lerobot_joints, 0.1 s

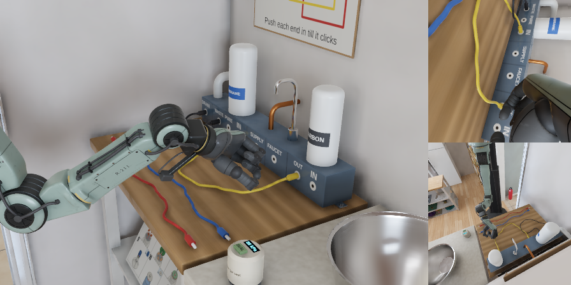R joints 1 18 108 24 -71 -93, 737 52 938, 76 -26 -59, 27 96 -8, 12, tips 23 35 129, 23 78 131, 8 53 89, -13 48 80. Torso joints 594. Base. Camera 568 -889 1465, 6 91 -41, 100 -7 0
{"j1.pos": 1.0, "j2.pos": 17.9, "j3.pos": 107.5, "j4.pos": 23.8, "j5.pos": -71.5, "j6.pos": -92.7, "grip.pos": 10, "thumb_x.pos": 22.5, "thumb_y.pos": 34.5, "thumb_z.pos": 128.6, "index_x.pos": 23.5, "index_y.pos": 78.0, "index_z.pos": 130.8, "middle_x.pos": 8.3, "middle_y.pos": 52.9, "middle_z.pos": 89.4, "ring_x.pos": -13.0, "ring_y.pos": 48.1, "ring_z.pos": 79.8, "t1.pos": 593.9, "forward.pos": 0.0, "left.pos": 0.0, "turn_left.pos": 0.0}

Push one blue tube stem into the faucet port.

{"j1.pos": -1.3, "j2.pos": 12.4, "j3.pos": 114.2, "j4.pos": 10.5, "j5.pos": -67.4, "j6.pos": -78.1, "grip.pos": 10, "thumb_x.pos": 22.6, "thumb_y.pos": 34.7, "thumb_z.pos": 128.5, "index_x.pos": 23.5, "index_y.pos": 78.0, "index_z.pos": 130.8, "middle_x.pos": 8.3, "middle_y.pos": 52.9, "middle_z.pos": 89.5, "ring_x.pos": -13.0, "ring_y.pos": 48.1, "ring_z.pos": 79.7, "t1.pos": 593.9, "forward.pos": -0.1, "left.pos": 0.0, "turn_left.pos": 0.0}
